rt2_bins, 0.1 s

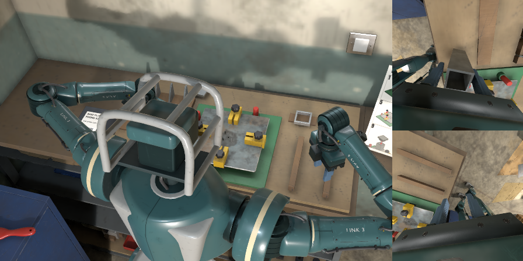R 364 -268 222, 0 0 -100, -70 -71 0, 44. L 345 302 133, 0 -1 -100, 99 -13 0, 63. Base. Camera -409 -383 1280, 54 37 -76, 47 -88 -9

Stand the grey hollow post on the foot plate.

0 128 128 128 128 128 128 153 128 128 128 128 128 128 200 128 128 128
